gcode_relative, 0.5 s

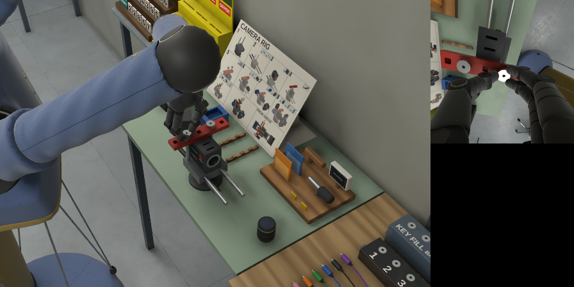R 557 6 207, 0 0 -100, -86 -51 1, 13, tips 0 -18 175, 15 17 178, -15 18 177. Base. Camera 406 -1204 1342, 14 70 -70, 98 -20 -1

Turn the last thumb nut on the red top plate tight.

G91 G1 X0.3 Y-2.7 Z-0.5 A0.2 B-0.2 C-51.5 S0.2
